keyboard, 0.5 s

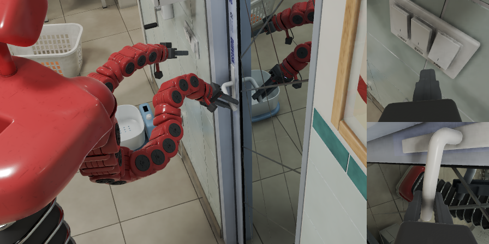R 57 1292 1454, 66 69 30, 70 -71 9, 17. L -112 1248 1726, 57 51 64, 82 -29 -50, 0. Camera 2352, -6 68 73, 100 9 0

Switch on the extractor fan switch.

R> a5 f26 w15 i20 j6 x16 L> d20 r1 w6
